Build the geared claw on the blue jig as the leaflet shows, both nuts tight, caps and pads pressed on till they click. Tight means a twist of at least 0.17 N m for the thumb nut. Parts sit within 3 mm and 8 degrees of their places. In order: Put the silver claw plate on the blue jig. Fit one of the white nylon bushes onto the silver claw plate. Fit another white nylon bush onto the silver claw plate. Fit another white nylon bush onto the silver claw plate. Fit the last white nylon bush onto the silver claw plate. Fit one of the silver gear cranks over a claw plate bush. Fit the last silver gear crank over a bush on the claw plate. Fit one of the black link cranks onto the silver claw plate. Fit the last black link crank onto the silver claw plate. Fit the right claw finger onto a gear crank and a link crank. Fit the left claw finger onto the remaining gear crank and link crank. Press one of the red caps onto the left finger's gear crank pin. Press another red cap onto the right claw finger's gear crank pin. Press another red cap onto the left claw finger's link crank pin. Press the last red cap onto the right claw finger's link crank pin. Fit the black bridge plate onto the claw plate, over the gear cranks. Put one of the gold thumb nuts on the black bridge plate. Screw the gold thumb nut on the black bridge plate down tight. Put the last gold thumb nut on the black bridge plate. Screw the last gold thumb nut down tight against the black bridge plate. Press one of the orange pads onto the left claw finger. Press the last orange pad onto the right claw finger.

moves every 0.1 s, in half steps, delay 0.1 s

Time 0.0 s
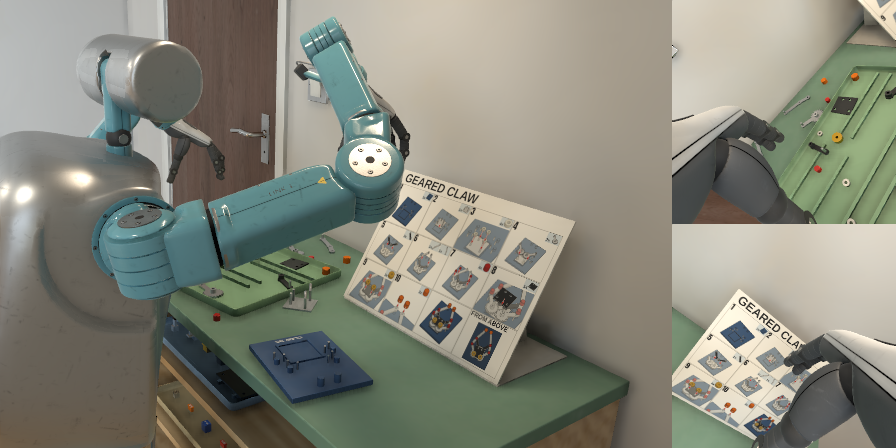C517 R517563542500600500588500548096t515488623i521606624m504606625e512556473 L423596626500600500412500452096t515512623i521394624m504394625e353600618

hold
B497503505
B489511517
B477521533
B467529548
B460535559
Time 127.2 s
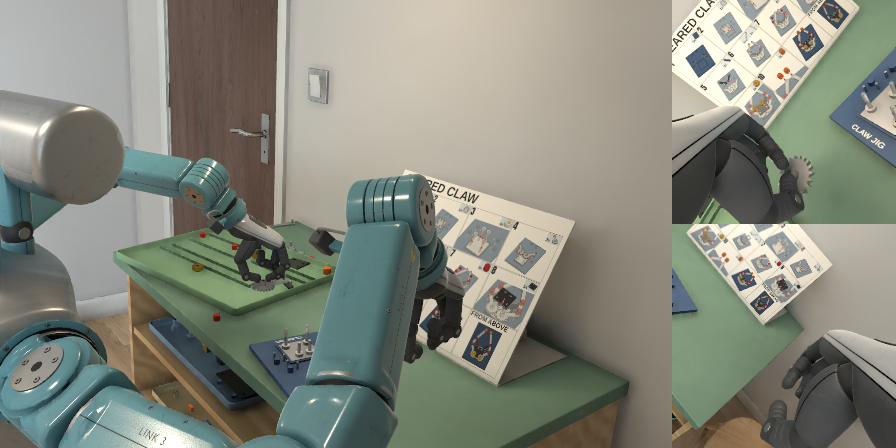C517 R529594421500600500568500574008t518530607i518563608m506543574e494587346 L472624540500600501406501466002t517466607i518444608m507455562e380577559

L528500470500538500500
L528502470500538500500
L528500470500538500500
L526500471500538500500
L528500470502538499500
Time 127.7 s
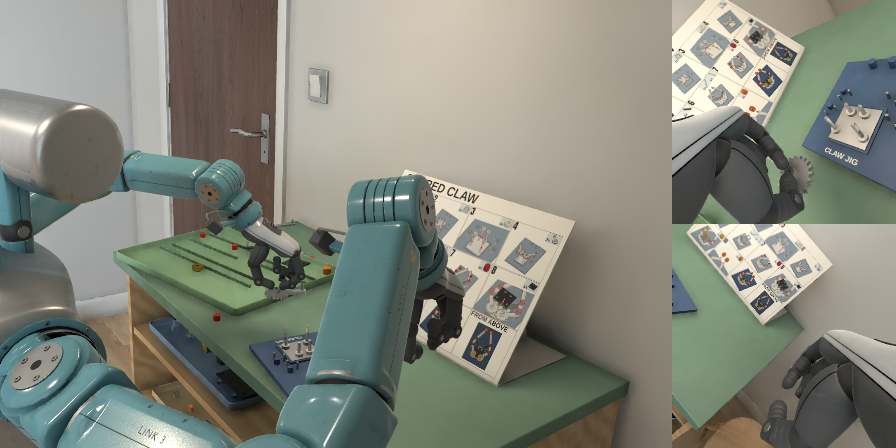C517 R529594421500600500568500574008t518530607i518563608m506543574e493587346 L478624533500600501400501496002t517466607i518444608m507455562e386579558

L528502470502538499500
L528502470500538500500
L528504470500538500500
L529504472500538500500
L529504472502538499500e543512478
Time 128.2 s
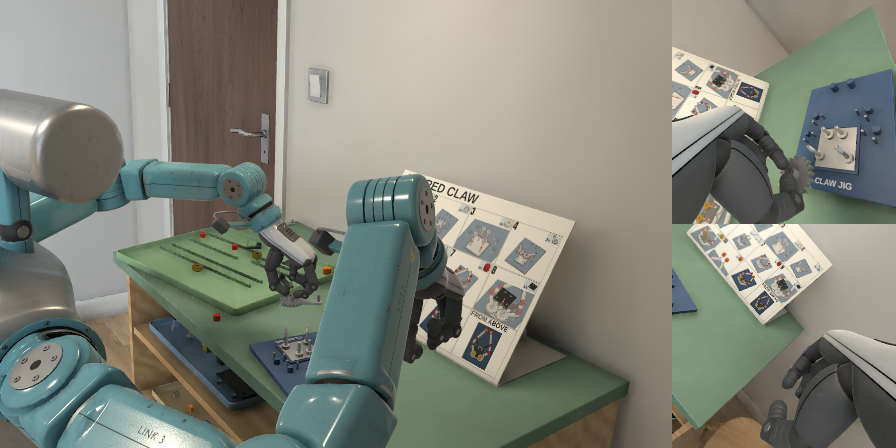C517 R529594421500600500568500574008t518530607i518563608m506543574e493587346 L486624525501600501405500531002t517466607i518444608m507455562e395583555

L526506471503538500500e544510475
L523508473503536500500e541514475
L521512477500532500500e540518476
L514518485500522500500e525516484
L507522492500512500500
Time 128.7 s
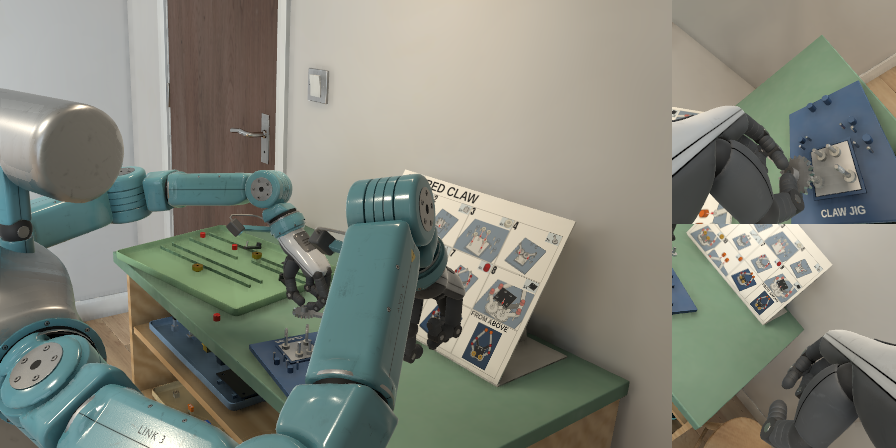C517 R529594421500600500568500574008t518530607i518563608m506543574e493587346 L493626518501600502422500563002t517466607i518444608m507455562e406587549

L502516499500506500500
hold
hold
hold
L502502499502500499500
L502506499
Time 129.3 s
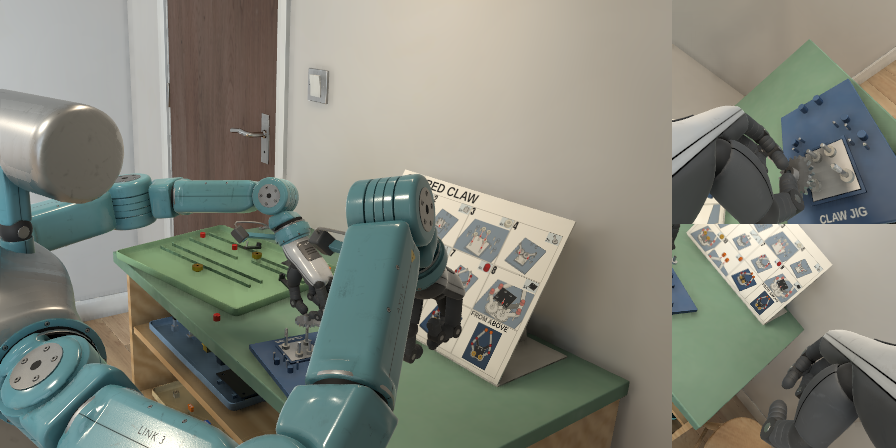C517 R529594421500600500568500574008t518530607i518563608m506543574e493587346 L494630517501600502426500567002t517466607i518444608m507455562e408589548

L502510499502498499500
L500512500
L498508501
hold
L500502500
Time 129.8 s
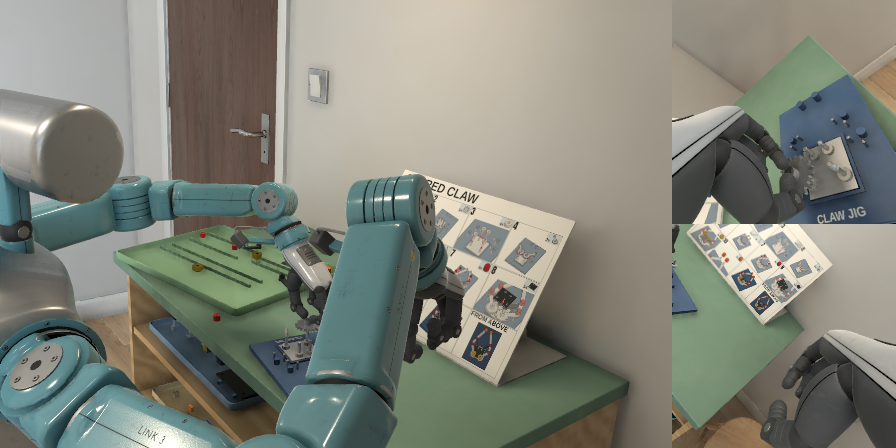C517 R529594421500600500568500574008t518530607i518563608m506543574e493587346 L494632517502600503426500567002t517466607i518444608m507455562e408590548

hold
hold
L500508500
L500518500
L500524500
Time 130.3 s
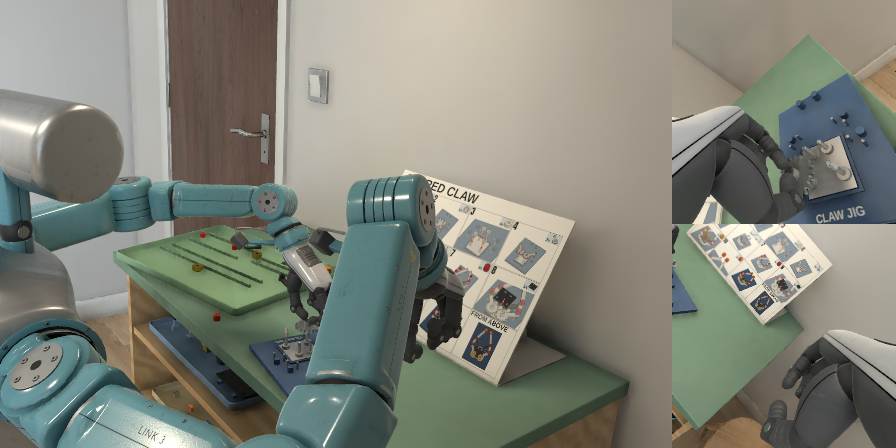C517 R529594421500600500568500574008t518530607i518563608m506543574e493587346 L494633517502600503426500567002t517466607i518444608m507455562e408591548

L500520500
L500512500
hold
hold
L500500500
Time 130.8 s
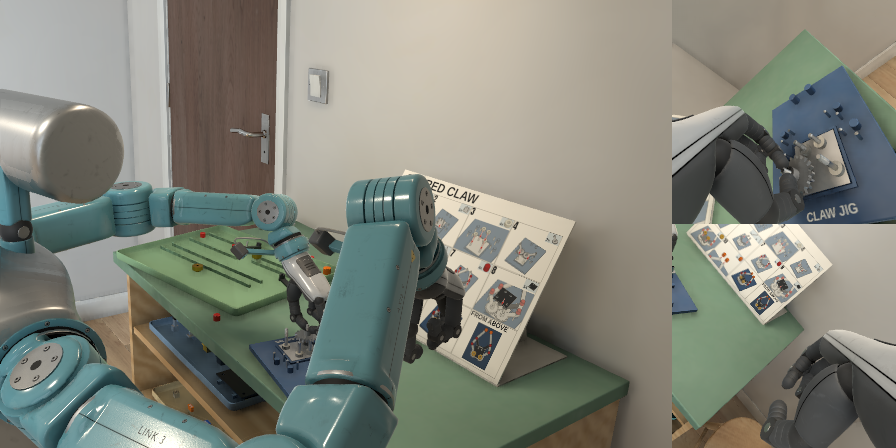C517 R529594421500600500568500574008t518530607i518563608m506543574e493587346 L494637517502600503426499567002t517466607i518444608m507455562e407593548

hold
L500504500
L500512500
L500514500
hold
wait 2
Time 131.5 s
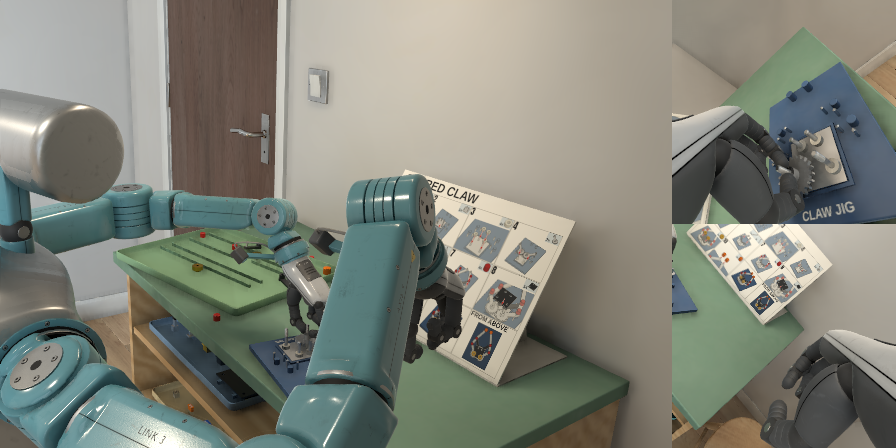C517 R529594421500600500568500574008t518530607i518563608m506543574e493587346 L494639517502600503426500567002t517466607i519444608m507455562e407594548

Lt501496498i501504499
Lt499500500i500501500
L500500500t500501500i500499500
Lt500502500i500498500
Lt500503500i499497500
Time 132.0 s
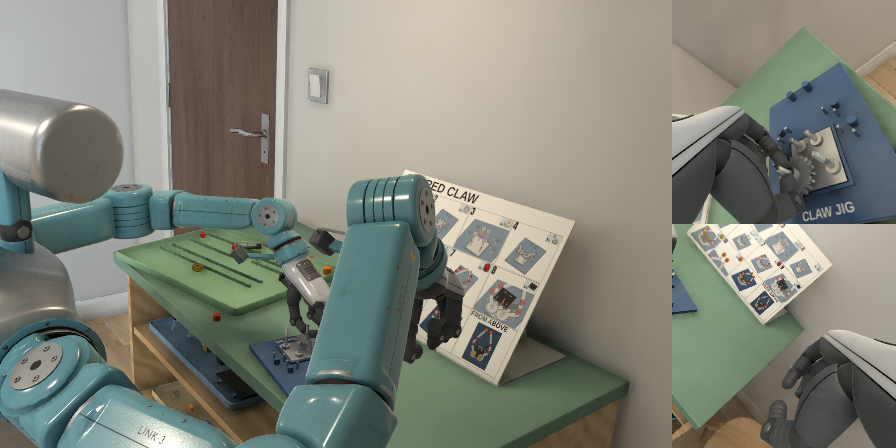C517 R529594421500600500568500574008t518530607i518563608m506543574e493587346 L494639517502600503426500567002t517467607i519444608m507455562e407594548

Lt500504500i499493500m500501504
Lt500502500m500501506
Lm500500506
Lm499500506
Lm499500506
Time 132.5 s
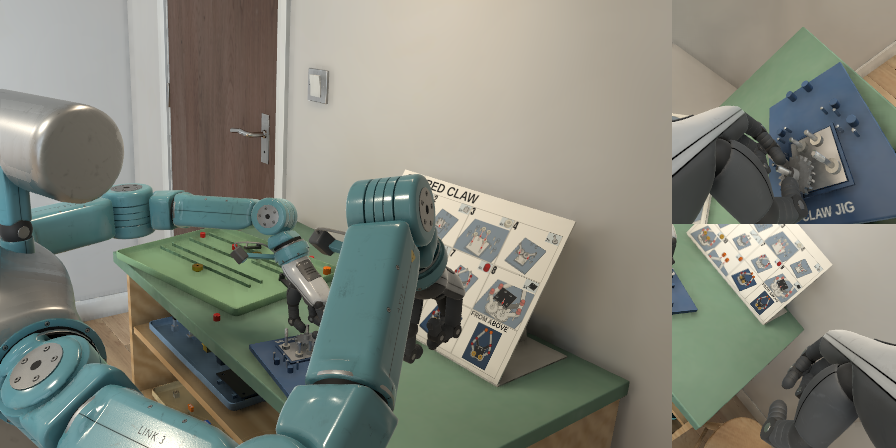C517 R529594421500600500568500574008t518530607i518563608m506543574e493587346 L494639517502600503426499567009t517470607i518436608m507456569e407594548

L500492500
L500478500m500500502
L500464500m500500501
L500456500e502472496
L500456500
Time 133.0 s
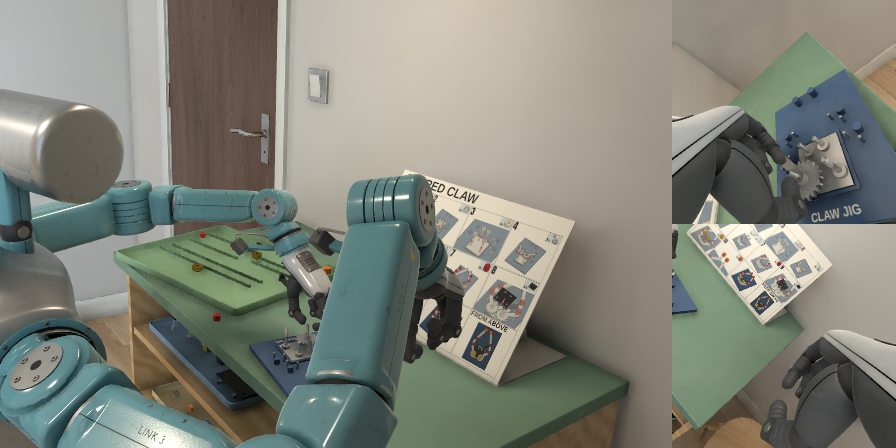C517 R529594421500600500568500574008t518530607i518563608m506543574e493587346 L494633517502600503426500567009t517470607i518436608m506456574e408592548

L500462500
L500478500
L502490499
hold
hold
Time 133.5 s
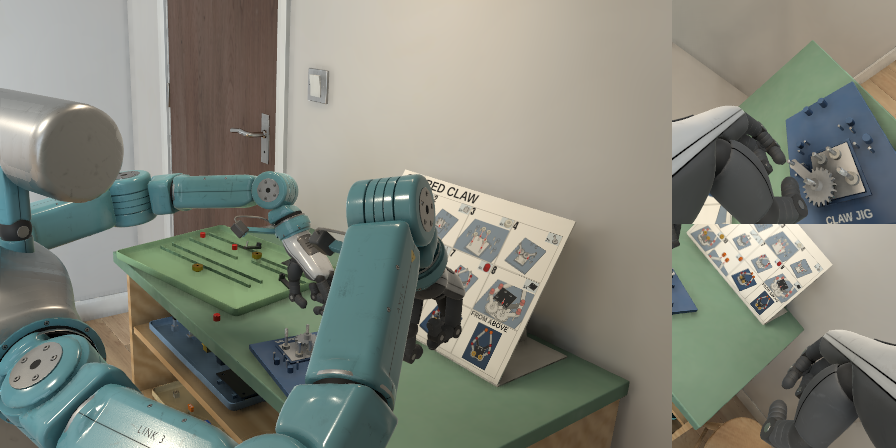C517 R529594421500600500568500574008t518530607i518563608m506543574e493587345 L494627517502600503426500567009t517470607i518436608m506457574e408588547

hold
L496494505500492500500
L491488511500484500500
L485486521499476498500
L480490530499470498500
L476492535497466500500
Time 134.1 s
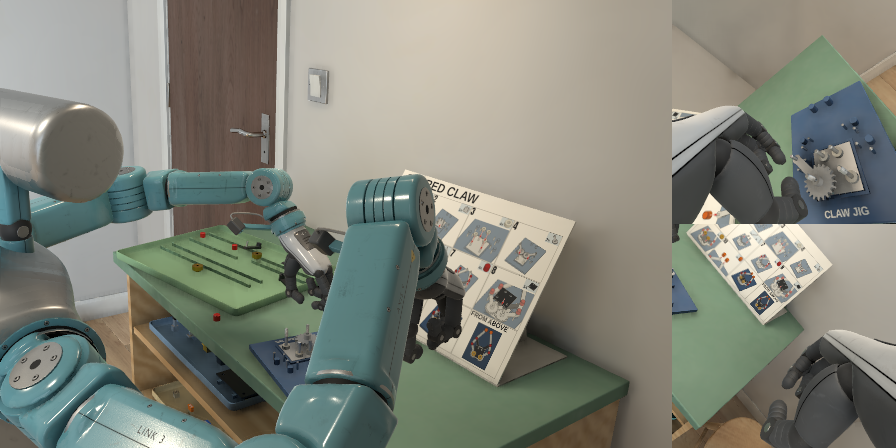C517 R529594421500600500568500574008t518530607i518563608m506543574e493587345 L492625519502600503419500559009t517470607i518436608m506457574e405586550

L474494536497462500500e459478522
L476496538500462500500e457476519
L474496539500462500500e459480518
L474496539499462498500e462484515
L474500539497462500500e461484514
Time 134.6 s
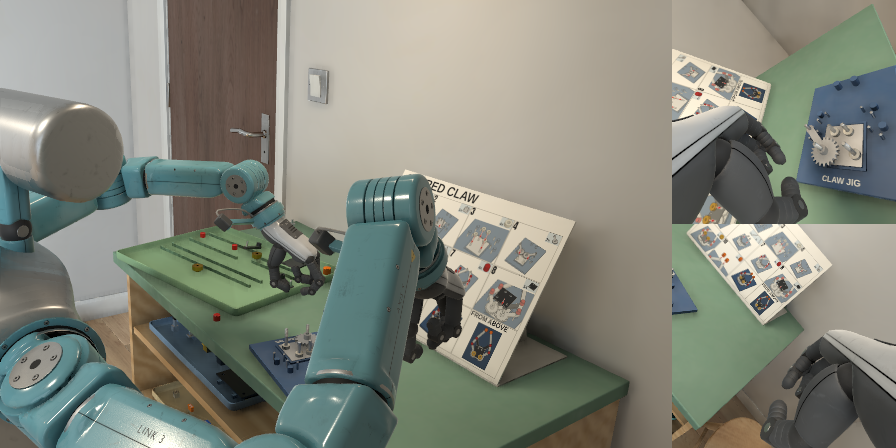C517 R529594421500600500568500574008t518530607i518563608m506543574e493587345 L486623528502600503404501529009t517470607i518436608m506457574e394581555

L474498536500462500500e465484510
L474500536500462500500e471488508
L476500538500462500500
L474498539499462498500
L473500537498462501500
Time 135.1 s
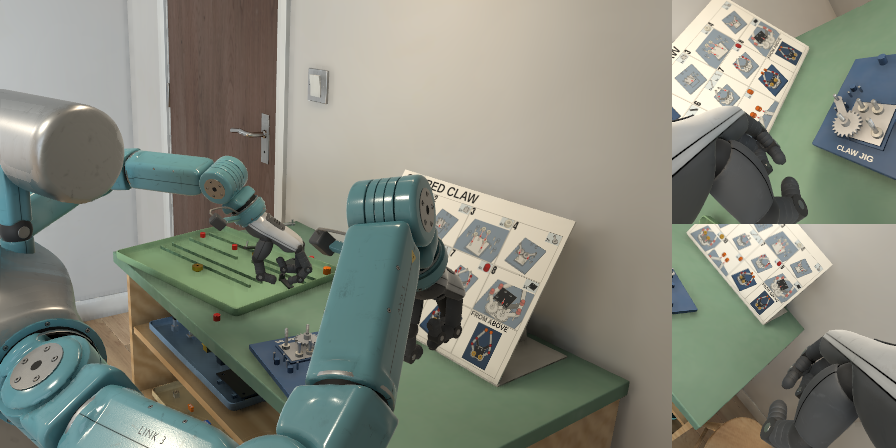C517 R529594421500600500568500574008t518530607i518563608m506543574e493587346 L479623538502600502400502495009t517470607i518436608m506457574e385578558

L473500537498462501500
L474500539500462500500
L474500539500462500500
L476500538500462500500e484492502
L474500536500462500500e486490501
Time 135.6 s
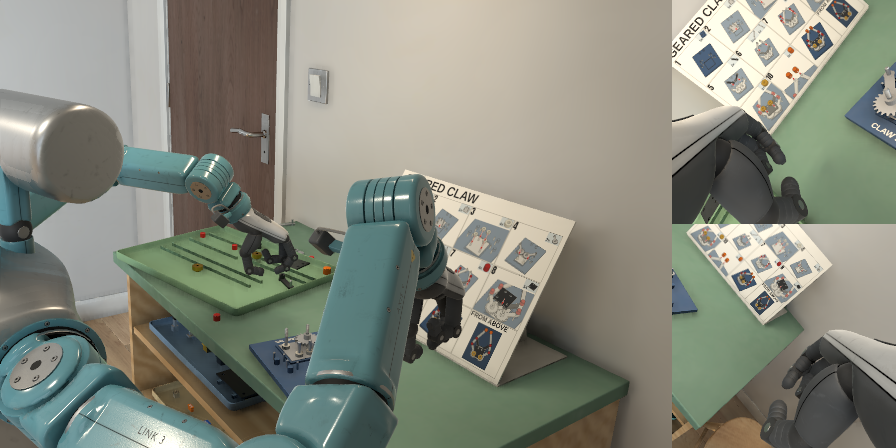C517 R529594421500600500568500574008t518530607i518563608m506543574e493587346 L472623548501600502408502461009t517470607i518436608m506457574e379577560

L474500536500462500500e487488499
L474502539500462500500
L474500539500462500500
L473500537498462501500
L474500536498462501500
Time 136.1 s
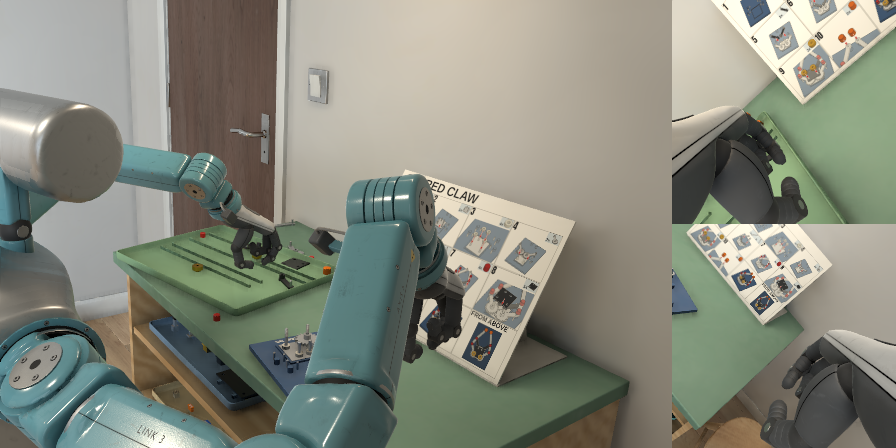C517 R529594421500600500568500574008t518530607i518563608m506543574e493587345 L465623558501600502427502432009t517470607i518436608m506457574e375575560

L476500538500462500500
L474500539500462500500
L474500539500462500500
L473500537500462500500
L474500536500462500500e500490497
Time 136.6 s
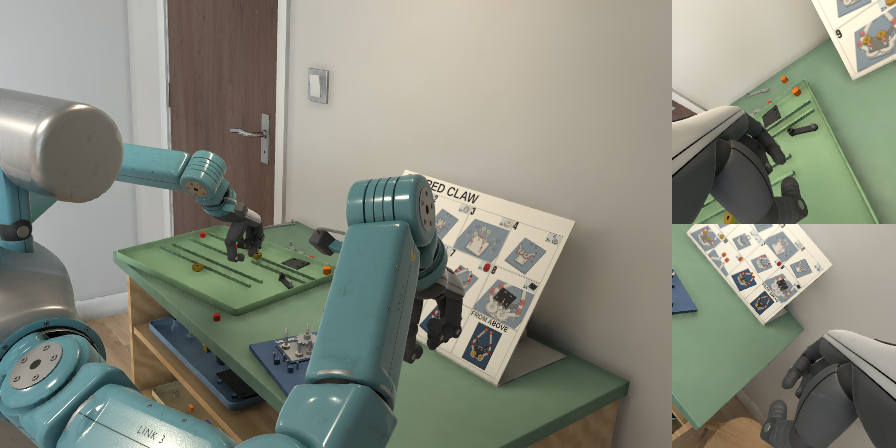C517 R529594421500600500568500574008t518530607i518563608m506543574e493587345 L458623568501600501455501411009t517470607i518436608m506457574e374575560

L476500538500462500500
L476500538500462500500
L474500539498462501500
L473500537498462501500
L474500536500462500500
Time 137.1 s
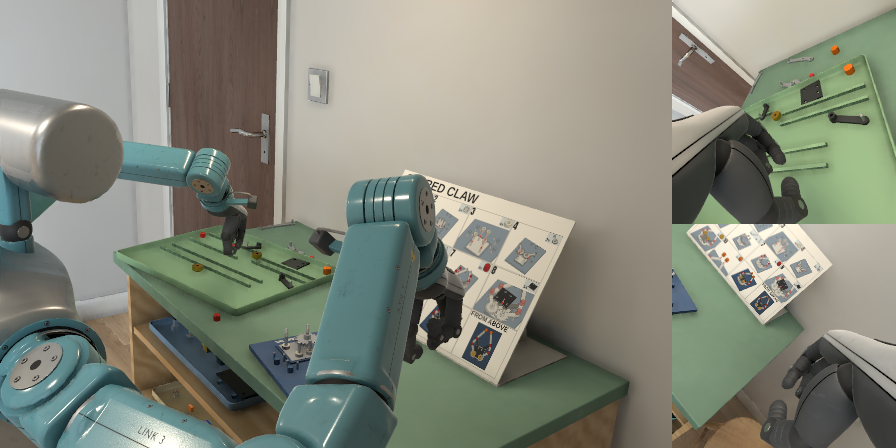C517 R529594421500600500568500574008t518530607i518563608m506543574e493587345 L452623578501600500488500401009t517470607i518436608m506457574e375574560

L476500538501462502500
L476500538501462502500
L476500538500462500500
L473502537500462500500e510498497
L473500537500462500500
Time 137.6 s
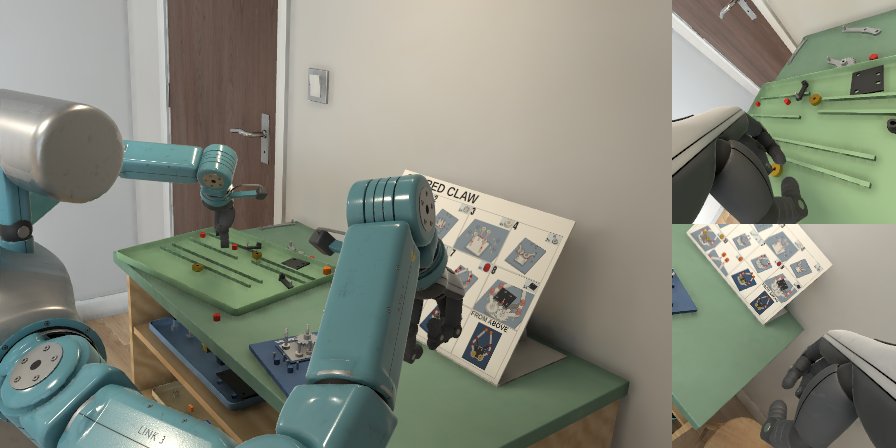C517 R529594421500600500568500574008t518530607i518563608m506543574e493587345 L445623588501600500523500403009t517470607i518436608m506457574e377575560

L476498538500462500500
L476500538500464500500
L476502535501466502500
L478500531501468502500
L485500523500476500500
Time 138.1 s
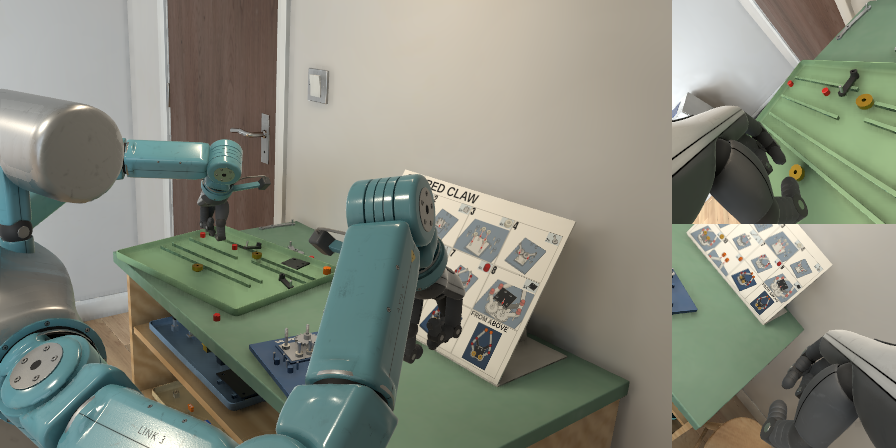C517 R529594421500600500568500574008t518530607i518563608m506543574e493587346 L438623598501600500554500416009t517470607i518436608m506457574e380576559

L487500517500482500500
L493500510
hold
hold
hold
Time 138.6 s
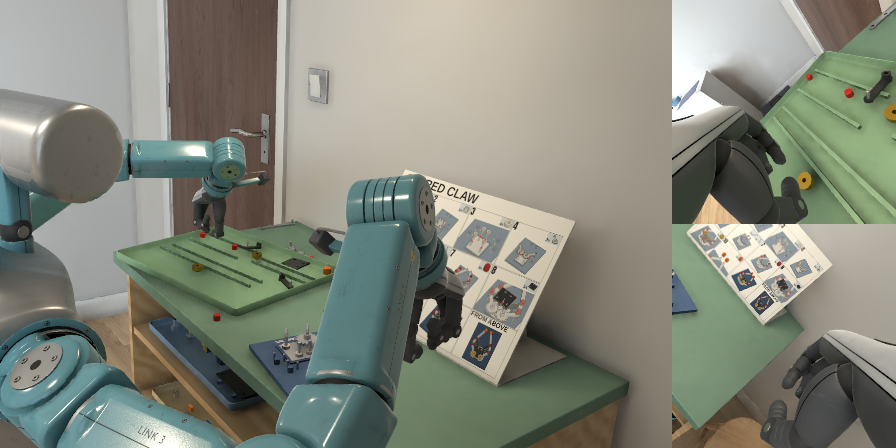C517 R529594421500600500568500574008t518530607i518563608m506543574e493587346 L435623602500600500565500424009t517470607i518436608m506457574e382576559

B504500500
B514501500
B528502499
B541502499
B552503499
B558503498
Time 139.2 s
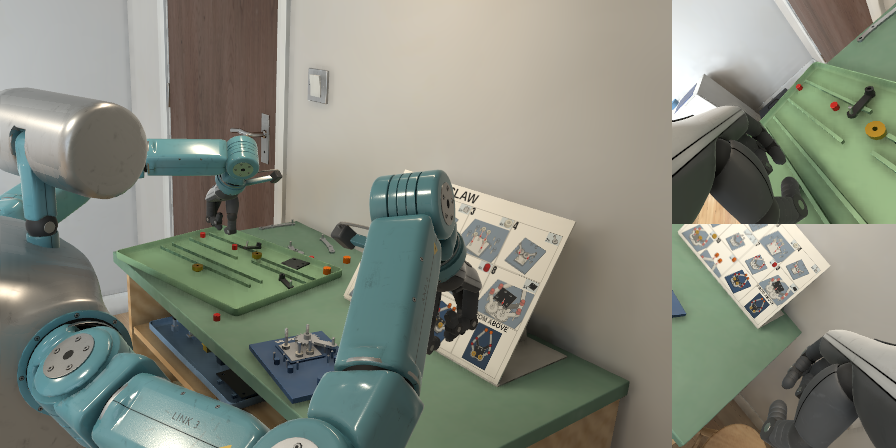C517 R536594427501600500568499574008t518530607i518563608m506543574e501587352 L444623609501600500564500424009t517470607i518436608m506457574e391576566

B560503498
B558503498
B552503499
B542503499
B530502499
